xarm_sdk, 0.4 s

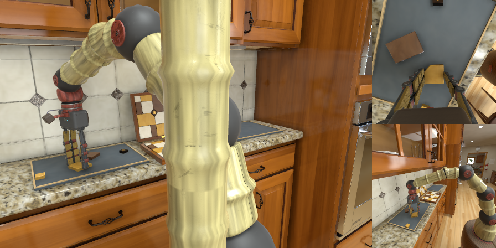R 673 -63 35, 1 0 -100, -100 -9 -1, 54. Base. Camera -121 322 351, 61 -76 -23, -78 -63 -2
arm.set_servo_cartesian([672.5, -62.5, 35.2, -179.7, -0.2, -84.7])
arm.set_gripper_position(350)
base.move(0.0, 0.0, 0.0)

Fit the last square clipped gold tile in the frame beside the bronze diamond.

arm.set_servo_cartesian([672.9, -62.5, 38.1, -179.3, -0.1, -84.7])
arm.set_gripper_position(318)
base.move(0.0, 0.1, 0.0)
